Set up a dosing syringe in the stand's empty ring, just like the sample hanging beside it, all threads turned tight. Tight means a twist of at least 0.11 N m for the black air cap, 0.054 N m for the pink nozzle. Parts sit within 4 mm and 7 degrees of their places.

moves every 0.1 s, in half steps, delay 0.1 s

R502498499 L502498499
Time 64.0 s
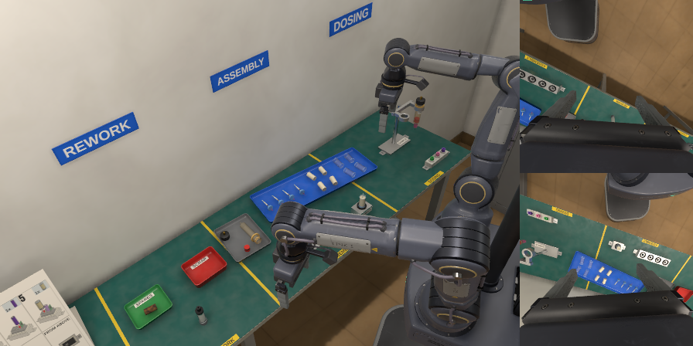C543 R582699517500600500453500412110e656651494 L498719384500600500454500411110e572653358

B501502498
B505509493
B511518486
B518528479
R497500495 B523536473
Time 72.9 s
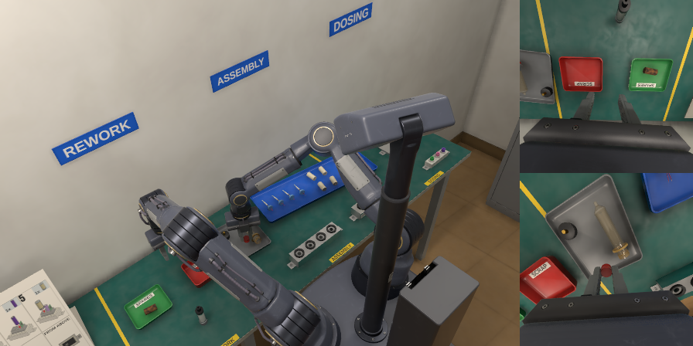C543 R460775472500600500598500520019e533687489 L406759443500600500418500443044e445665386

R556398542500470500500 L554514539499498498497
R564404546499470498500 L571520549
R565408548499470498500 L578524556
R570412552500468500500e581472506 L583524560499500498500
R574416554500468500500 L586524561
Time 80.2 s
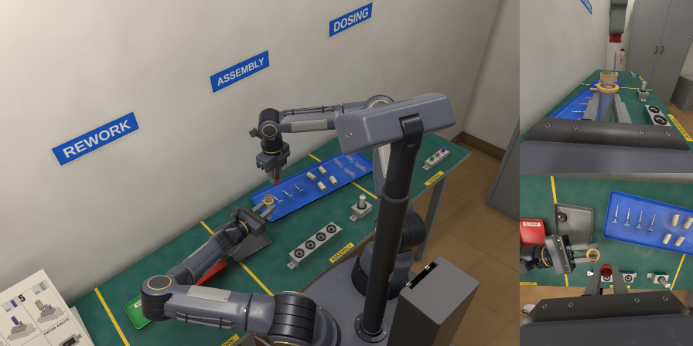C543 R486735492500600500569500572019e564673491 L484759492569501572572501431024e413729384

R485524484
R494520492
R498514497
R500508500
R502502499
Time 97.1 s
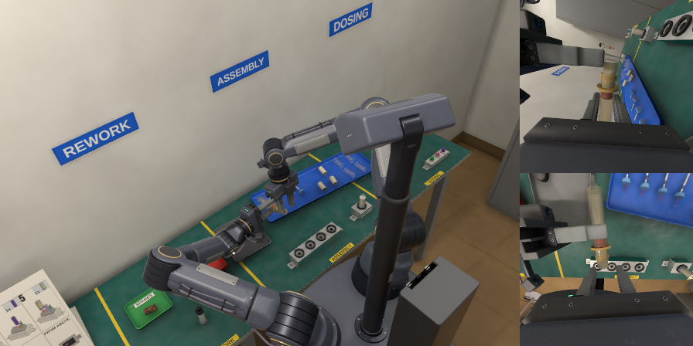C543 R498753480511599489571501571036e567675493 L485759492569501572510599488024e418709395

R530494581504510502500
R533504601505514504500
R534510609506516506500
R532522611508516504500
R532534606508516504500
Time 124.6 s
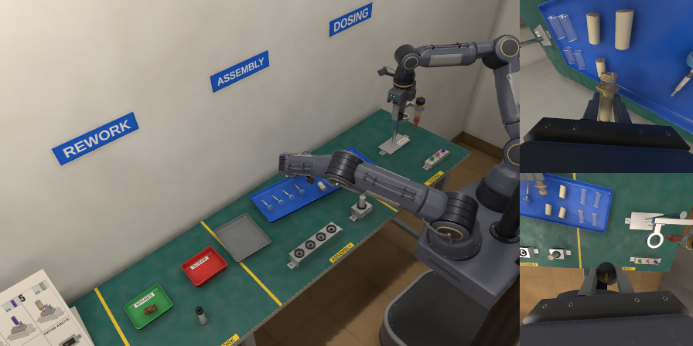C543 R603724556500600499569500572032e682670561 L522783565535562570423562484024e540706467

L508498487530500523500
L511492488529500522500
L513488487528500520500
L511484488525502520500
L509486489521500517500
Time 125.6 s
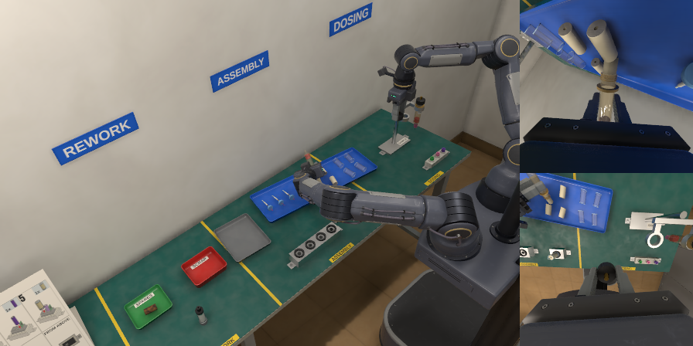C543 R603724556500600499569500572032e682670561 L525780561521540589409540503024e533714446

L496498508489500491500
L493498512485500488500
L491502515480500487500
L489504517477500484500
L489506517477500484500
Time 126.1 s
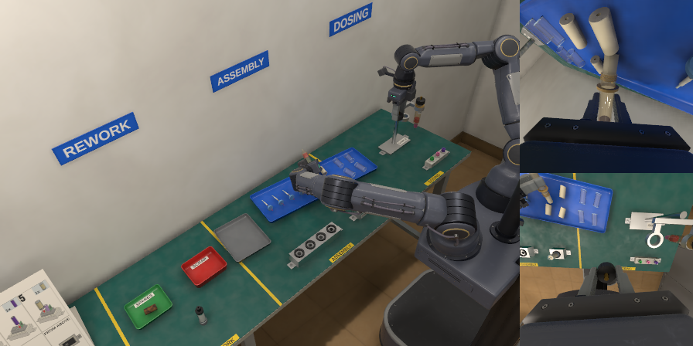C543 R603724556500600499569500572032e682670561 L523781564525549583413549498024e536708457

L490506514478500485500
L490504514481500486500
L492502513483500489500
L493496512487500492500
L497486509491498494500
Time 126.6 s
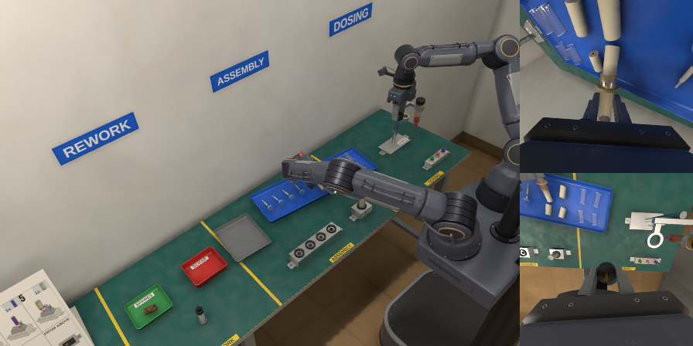C543 R603724556500600499569500572032e682670561 L520782568533559574420559489024e540707469

L496476505
L497466502
L498460501
L503460501503502501500
L504468499
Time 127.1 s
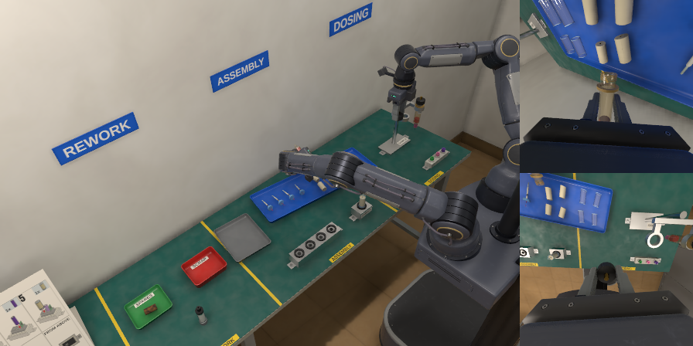C543 R603724556500600499569500572032e682670561 L519775569533560573421559487024e541703469

L503478501
hold
L502496499
hold
hold
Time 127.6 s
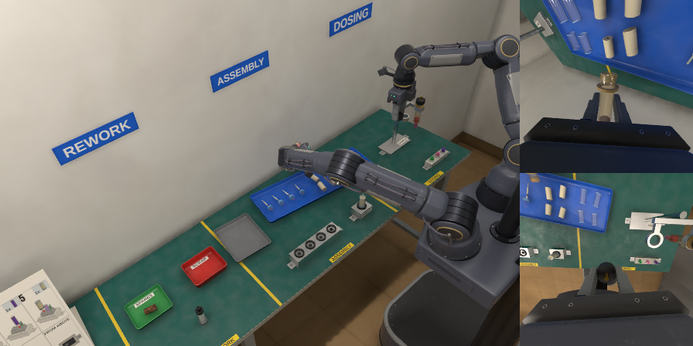C543 R603724556500600499569500572032e682670561 L519772569533559573421560488024e542702469

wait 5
L513492498499498498500
L524484496497498495500
L539474494492496484500
L549466491487494473500
L563460490481490460500
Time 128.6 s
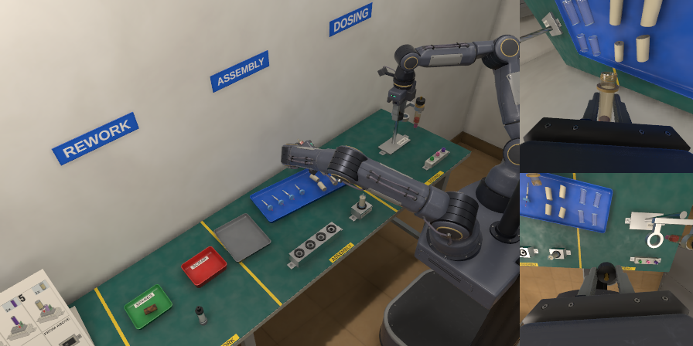C543 R603724556500600499569500572032e682670561 L528767568539559571430569481024e544697468

L571456487477486451500
L575458486473484444500
L577460485470484441500
L577466483469484439500
L578470480472484439500
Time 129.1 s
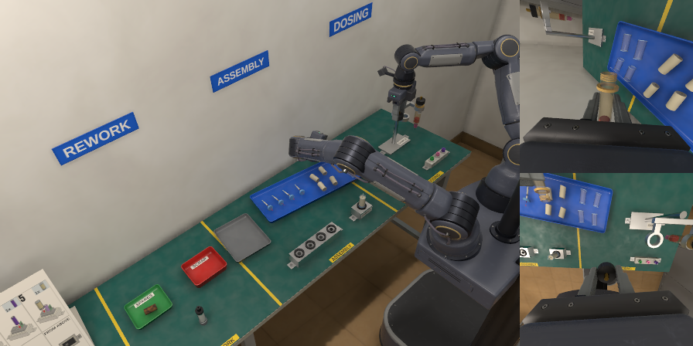C543 R603724556500600499569500572032e682670561 L546758564557552564475585454024e548689468

R502498499500496500500 L581474478472484439500
R502498499500490500500 L581478478472484439500
R502498499500484500500 L578480477471486442500
R502500499501478502500 L577478478471486442500
R502500499501470502500 L578478477470484441500e504488492
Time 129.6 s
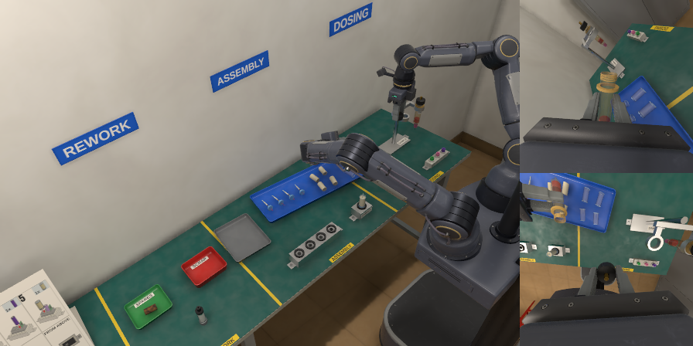C543 R603724556500600499559500581032e681671561 L566752559571533562525570433024e549686465

R503498498500464500500 L578478477472484439500e503490491
R504498499500462500500 L577480478472484439500
R502500499500464500500 L575480479471484442500
R502500499500464500500 L577478478470484441500
R502498499501464502500 L576478481473486444500
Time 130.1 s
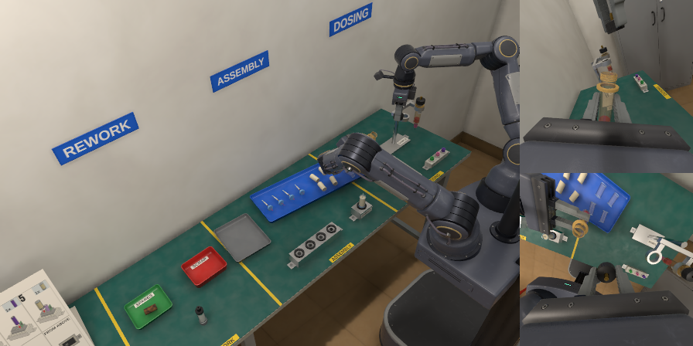C543 R603724556500600499530500595032e681672563 L585747554573511567563528427024e549683462

R502498499501468502500 L576482488477488451500
R502498499500472500500 L577484497481490460500
R502500499500480500500 L572488508487492473500
R502500499500486500500 L563490516493496486500
R501502497 L548494521
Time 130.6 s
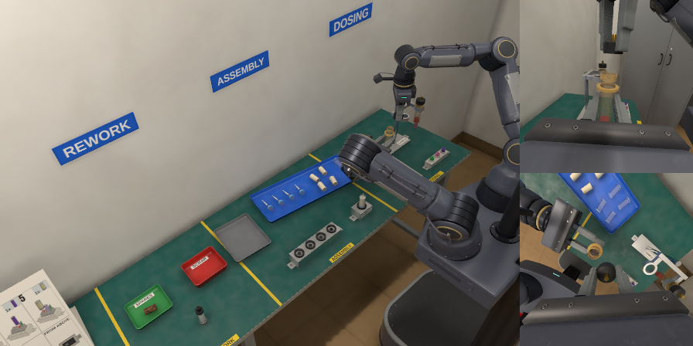C543 R603724556500600500512500599032e681674564 L601744555570500571571501430024e549684463

R501506497 L529496519
R498514494 L515498512500500500500
R500518493
R500516493
R499512496
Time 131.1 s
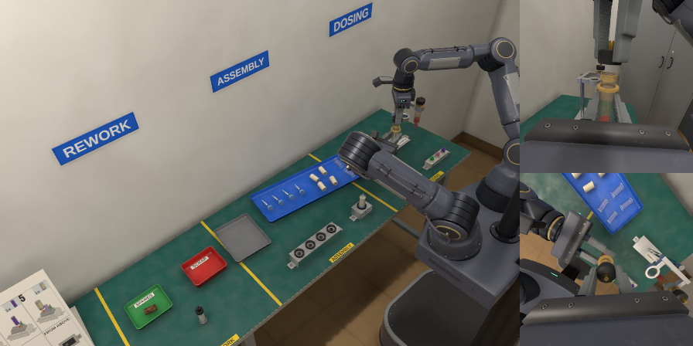C543 R603728555500600500511500599032e680674565 L605744558570500571571500430024e550685466

hold
R501500497
hold
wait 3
R502502499
R502506499
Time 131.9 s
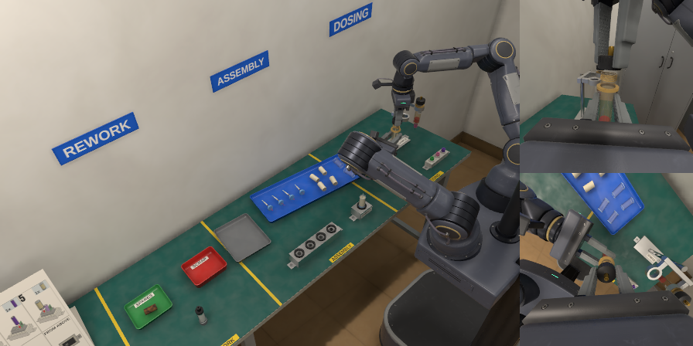C543 R603729555500600500511500599032e680675565 L605744558570500571571500430024e550685466

R502510499
R502510499
R502510499
R502508499
R502508499
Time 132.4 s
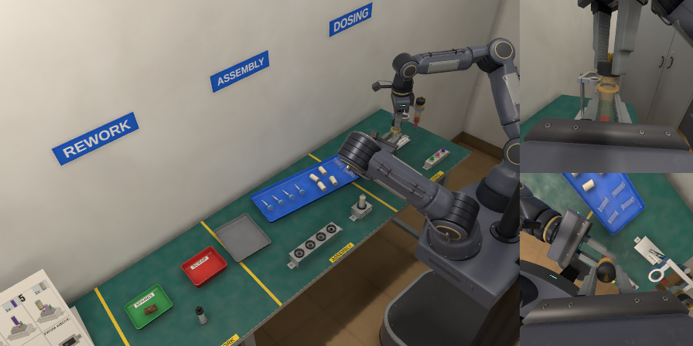C543 R603731555500600500511500599032e680675566 L605744558570500571571500430024e550685466

hold
hold
R502500499502548499500
R502500499502598499500e498482482
R502498499502626499500
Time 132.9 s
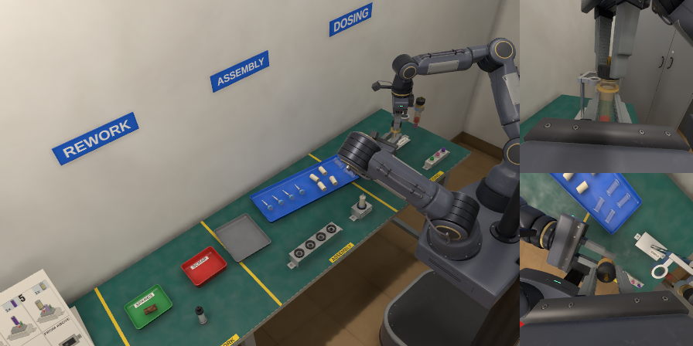C543 R603732555501600500541500591032e680674564 L605744558570500571571500430024e549685466

R502500499502628499500
R502500499502630499500
R502500499502628499500
R502500499502628499500e496482479 L503498498
R502500499502626499500
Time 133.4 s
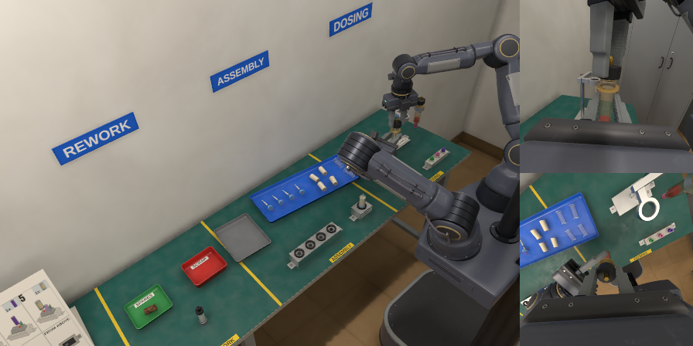C543 R603732555501600499600499491032e680667557 L605744558570500572572500430024e549685466

R502500499502630499500
R502500499502628499500
R503500498501626497500
R502500499501626497500
R502500499501626497500
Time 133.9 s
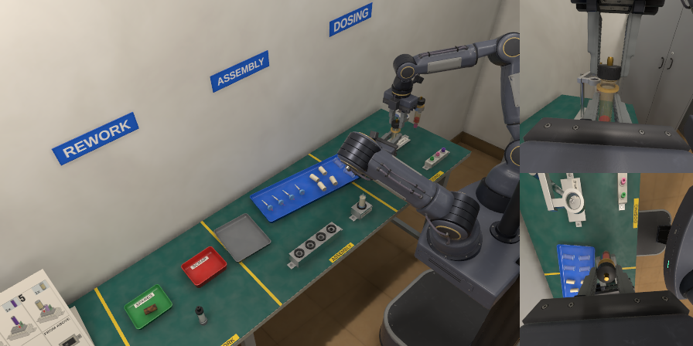C543 R603732555501600498545498411032e680662550 L605744558570500572572499430024e549685466

R502500499502628499500
R501500497502626499500e495490482
R501500497502630499500
R502500499501628497500
R502500499500628500500
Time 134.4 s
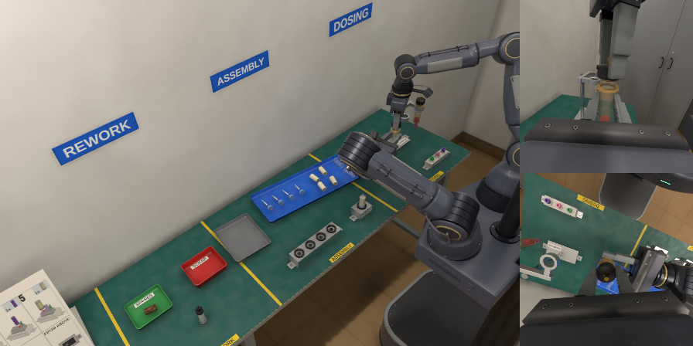C543 R603732555500600499431499427032e679659544 L605744558570500572572499430024e549685466

R502500499500630500500
R499500498502630499500
R499500498502630499500
R499500498500626500500
R500500500500626500500
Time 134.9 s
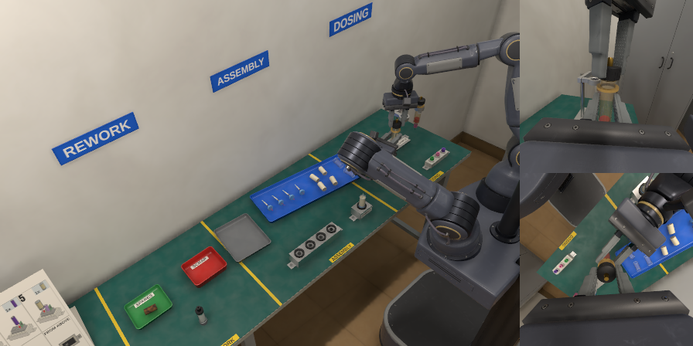C543 R603732555500600499405500532032e677656538 L605744558570500572572500430024e549685466

R500500500502628499500
R500500500502626499500e491496482
R500500500503626501500
R501500502503628501500
R503500501502622499510
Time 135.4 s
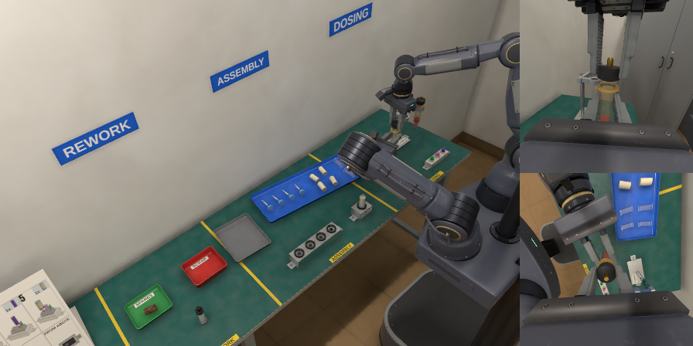C543 R602732555500600500477500597032e675654532 L605744558570500571571500430024e550685466

R500500500500576500500
R500500500501532502500
hold
hold
hold
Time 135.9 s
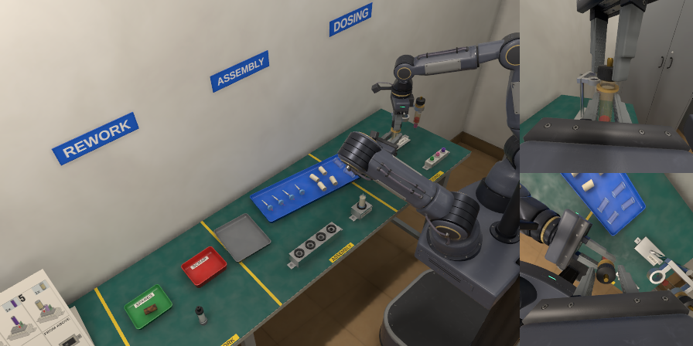C543 R602732555500600500511500599042e674654530 L605744557570500571571500430024e550685466

R503498498500492500500
R503498498500450500500
R503498498500404500500
R503500498500378500500
R503500498500372500500
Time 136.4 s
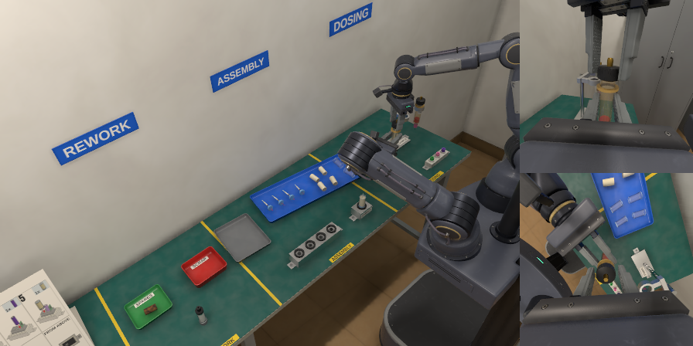C543 R602732555500600500447500585042e675654533 L605744557570500571571500430024e550685466

R503498498500374500500
R503498498498372501500
R502498499498370501500e509512532
R503500501498374501500
R503500501500374500500
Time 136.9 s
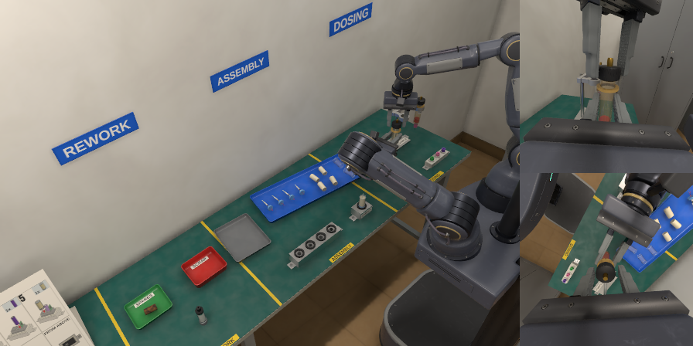C543 R603732555500600499400500501042e678657540 L605744557570500571571500430024e550685466

R503498498500372500500
R503498498498374501500
R502500499498372501500
R503500501498370501500
R502498499500372500500
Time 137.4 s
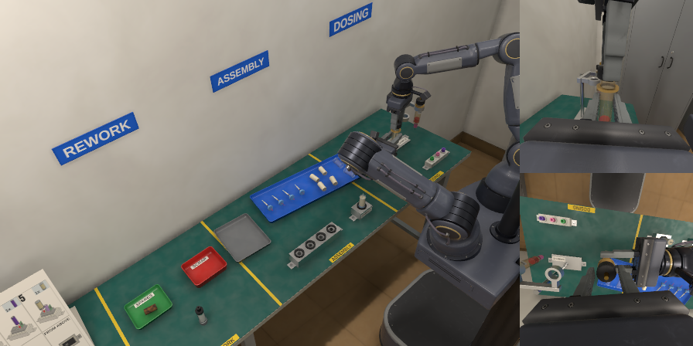C543 R603732555501600498466499406042e679659545 L605744557570500571571500430024e550685466

R503498501500374500500
R503498501500372500500e504518531
R502500499498370501500
R502500499498372501500
R502500499498370501500
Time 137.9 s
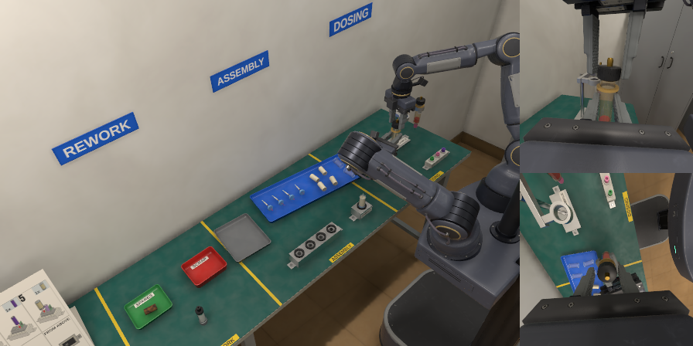C543 R603732555502600499570498429042e680663552 L605744557570500571571500430024e550685466

R500498500499372503500
R500498500499370503500
R502498499500374500500
R501500497500372500500e498526530
R501500497500372500500
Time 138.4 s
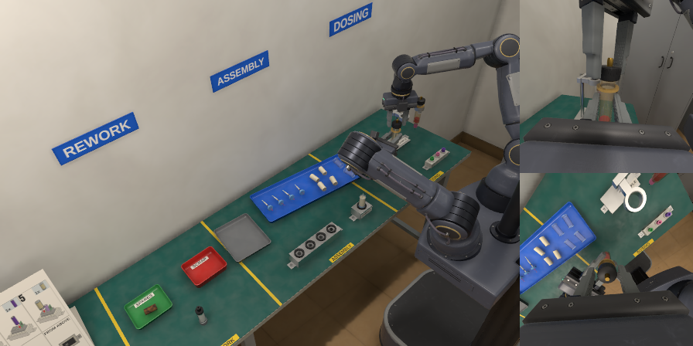C543 R602732555501600500594499533042e680668559 L605744557570500571571500430024e550685466

R502500499498374501500
R502498499498374501500
R502498499499372503500
R501498497501382502484e497532528
R501500497500422500500
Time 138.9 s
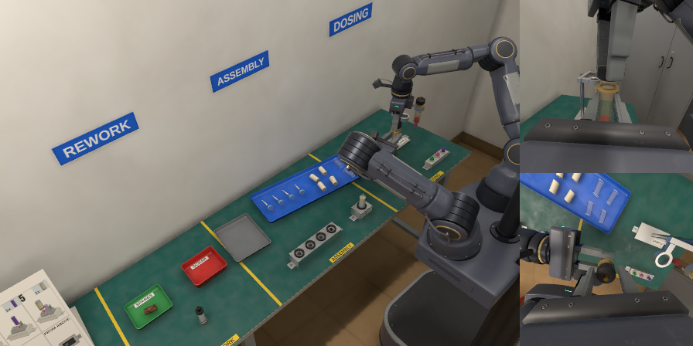C543 R602732555500600501517499599042e680675565 L605744557570500571571500430024e550685466

R502500499500466500500
hold
hold
hold
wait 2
R502498499500550500490
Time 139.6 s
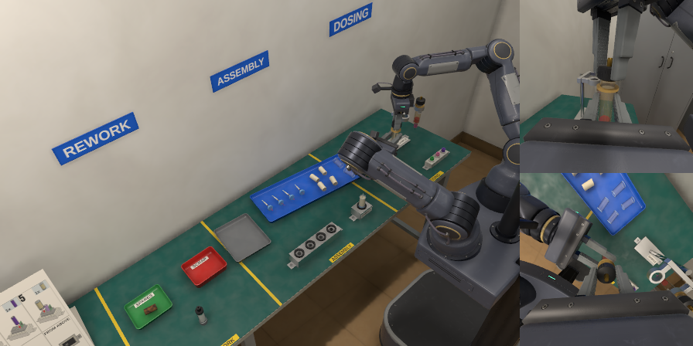C543 R602732555500600500510500599033e680676566 L605744558570500571571500430024e550685466

R502498499500600500500
R502498499500626500500
R502498499503626501500
R502498499503626501500
R502498499501628502500
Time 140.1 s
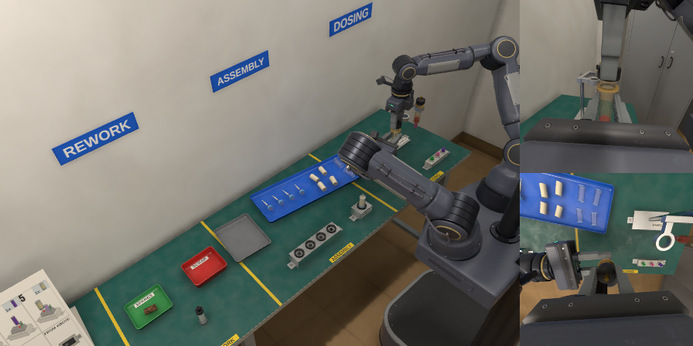C543 R603732555501600500584499554032e680669560 L605744557570500571571500430024e549685466

R502498499501626502500e498482479
R502498499501630502500
R502500499503626501500
R502500499503628501500
R502498499503626501500
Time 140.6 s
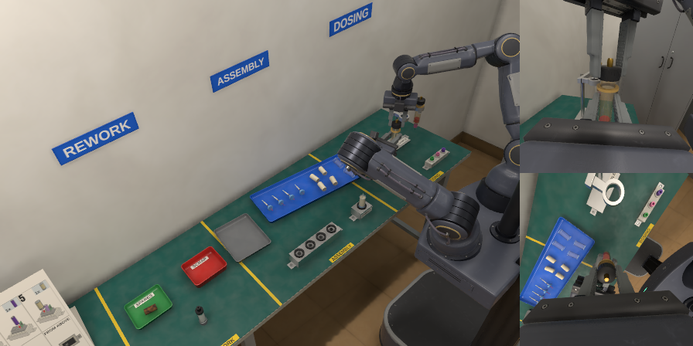C543 R603733555501600500586499448032e680664553 L605744557570500572572500430024e549685466

R502498499503628501500
R500498500503626501500
R500500500503628501500
R500500500503626501500
R502498499503628501500e495490482
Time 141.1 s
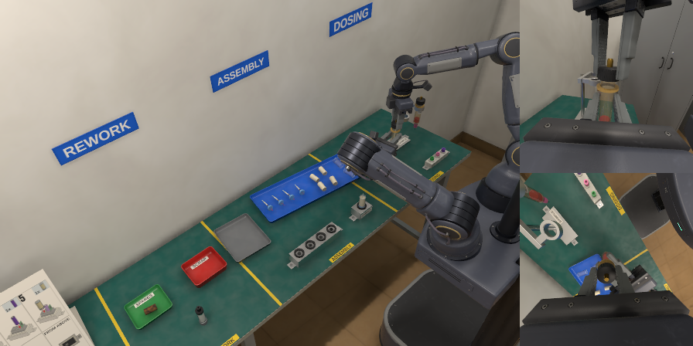C543 R603733555501600499490499400032e679660546 L605744558570500572572500430024e549685466

R502498499503628501500
R500500500503628501500
R500500500503626501500
R500500500502628499500
R501498502502628499500
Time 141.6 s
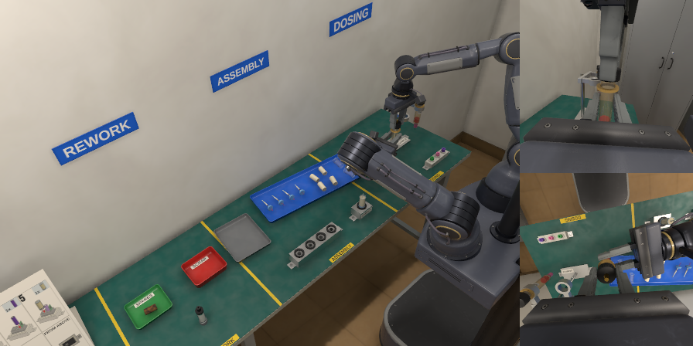C543 R603733555500600499406500466032e678657541 L605744558570500572572500430024e549685466

R501498502502626499500
R501500502502626499500
R501500502502628499500
R501500502502628499500
R501500502502630499500
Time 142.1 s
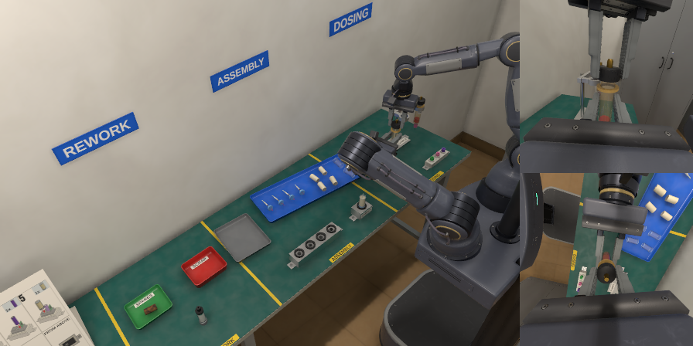C543 R602733555500600499428500569032e676655534 L605744558570500572572499430024e550685466

R503500501502628499500e489496483
R503498501502618499510
R503498501500578500500
R502498499500532500500
hold
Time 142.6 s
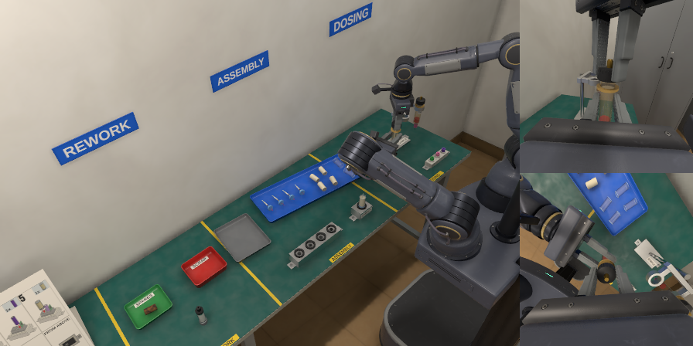C543 R602733555500600500511500599042e674654531 L605744557570501571571500430024e550685466

R503500498500492500500
R503500498500450500500
R503500498500404500500
R502498499500376500500
R503498498500374500500
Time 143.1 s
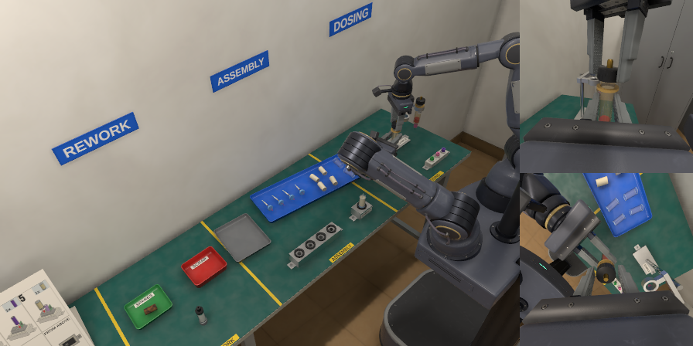C543 R602733555500600500467500594042e675654534 L605744557570500571571500430024e550685466

R503498498500374500500
R503500498500374500500
R502500499500374500500
R503500501500374500500
R503498501499372498500
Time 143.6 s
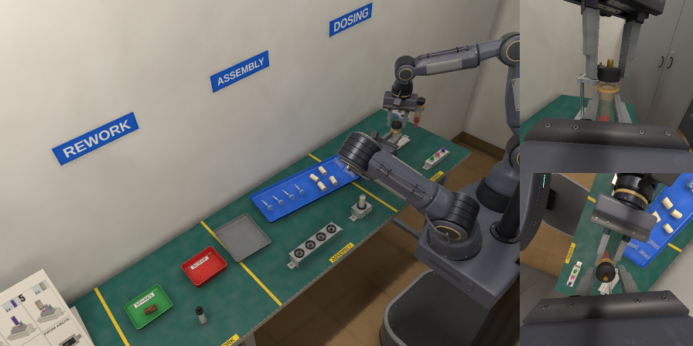C543 R603733555500600500400500501042e677656539 L605744557570500571571500430024e550685466

R503498498499370498500e507514532
R503498498500370500500
R503500501500370500500
R503500501500372500500
R502500499499374498500
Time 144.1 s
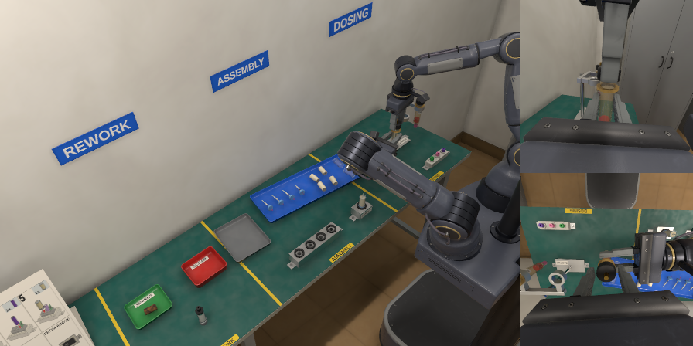C543 R603733555500600500456500410042e679659546 L605744557570500571571500430024e549685466

R502498499499372498500
R502498499500372500500
R503498501498374501500
R502500499500372500500e503522529
R500500500500374500500
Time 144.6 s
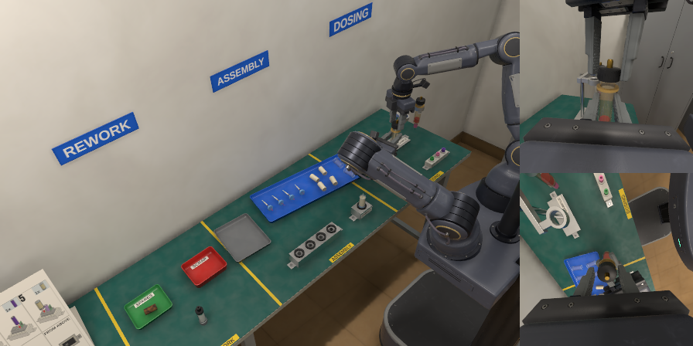C543 R603733555500600500562500422042e680663552 L605744557570500571571500430024e550685466

R502500499500372500500
R502498499500374500500
R501498497500374500500
R501498497500372500500
R499500498500374500500e498528533
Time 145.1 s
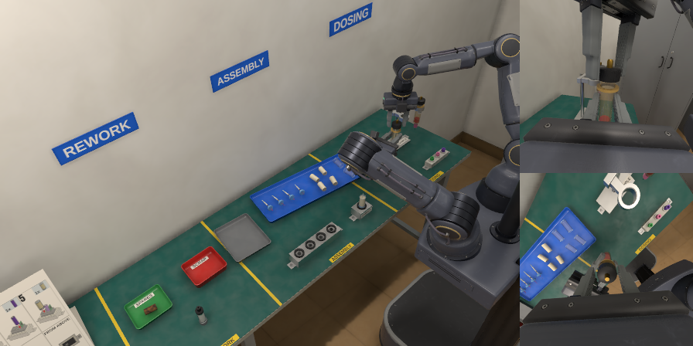C543 R603733555500600500599500511042e681668558 L605744557570500571571500430024e550685466

R502500499500372500500
R502500499499372498500
R503498498499374498500
R501498497500382500484
R501498497500422500500
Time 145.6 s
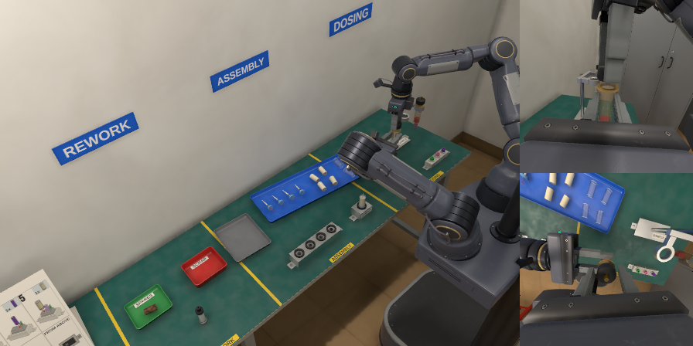C543 R602733555501600500535499594042e680675565 L605744557570500571571500430024e549685466

R502500499500466500500
hold
hold
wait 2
R502500499500500500490
hold
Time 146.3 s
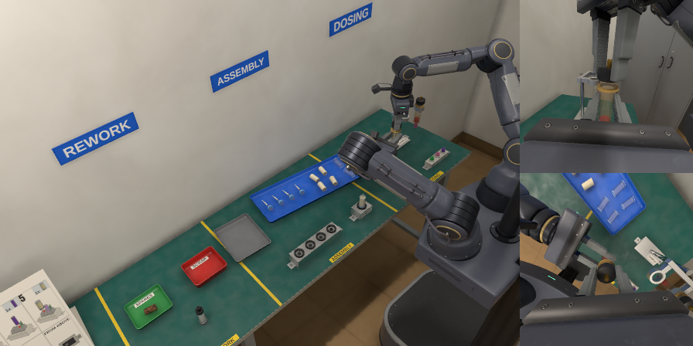C543 R602733555500600500510500599032e680676566 L605744558570501571571500430024e550685466

hold
R502500499501550502500e501494494
R502500499501600502500
R503498501503626501500
R502498499503628501500
R502500499503628501500
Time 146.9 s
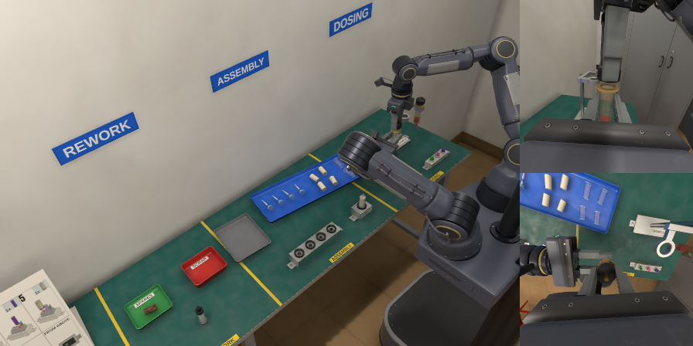C543 R603733555501600500584499555032e680671561 L605744557570500571571501430024e549685466

R502500499503626501500
R502500499503628501500e497482478
R502500499503628501500
R502500499503626501500
R502500499503628501500
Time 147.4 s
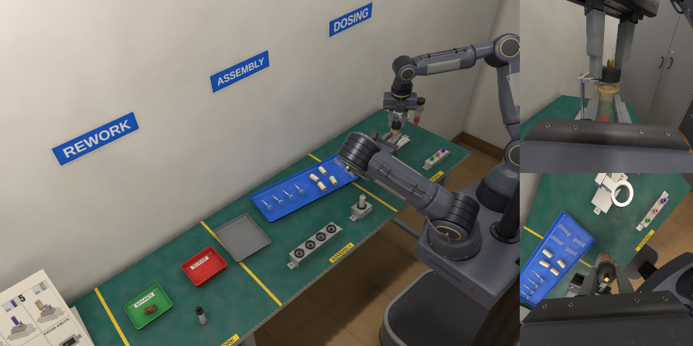C543 R603733555501600500591499459032e680665555 L605744558570500572572500430024e549685466

R502500499503628501500
R502500499503630501500
R502500499503630501500
R502500499502620499500
R502500499502594499500
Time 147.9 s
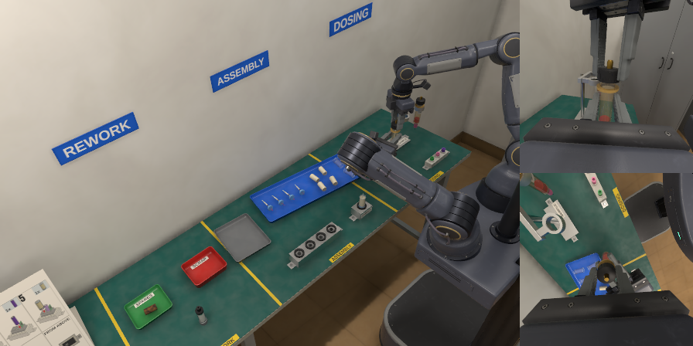C543 R603733555501600499504499400032e679661548 L605744558570500572572499430024e549685466

R500500500502566499500
R500500500502546499500e494500499
R500500500502542499500
R503500501502542499500
R503500501502548499500
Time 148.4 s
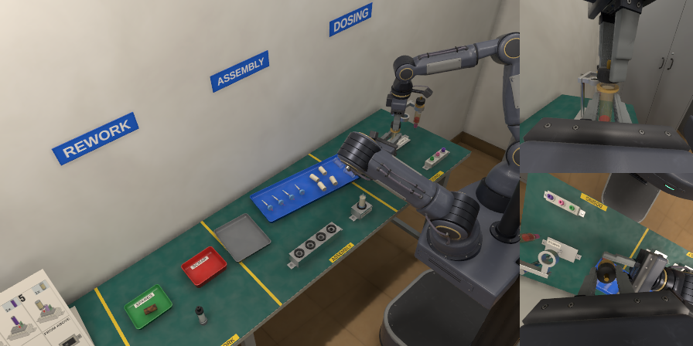C543 R603733555501600499458500409032e679660546 L605744558570500572572499430024e549685466

R502500499502574499500
R500500500502604499500
R500500500502622499500
R500500500502630499500
R500500500502628499500
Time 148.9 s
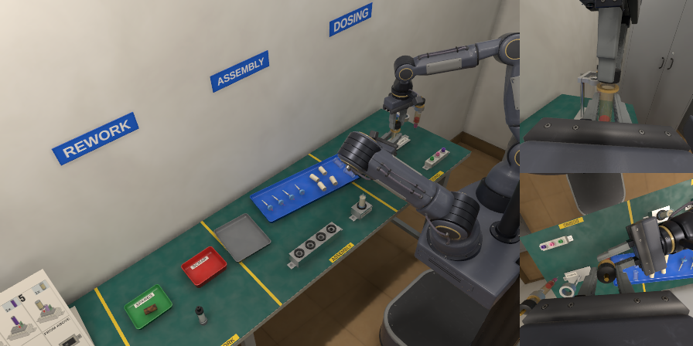C543 R603733555501600499403500476032e678657541 L605744558570500572572499430024e550685466

R501500502502626499500
R501500502502628499500
R503500501502622499500e493496486
R503500501502598499500
R503500501500570500500
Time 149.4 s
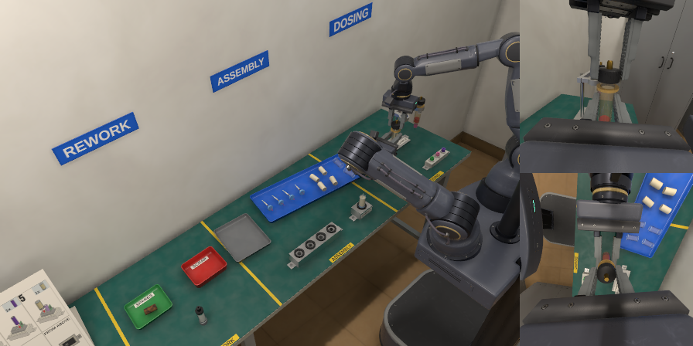C543 R602733555500600500430500571032e676655536 L605744558570501571571499430024e550685466

R503500501500552500500
R503500501500548500500
R503500501500550500500
R503500501500550500500
R502500499500550500500
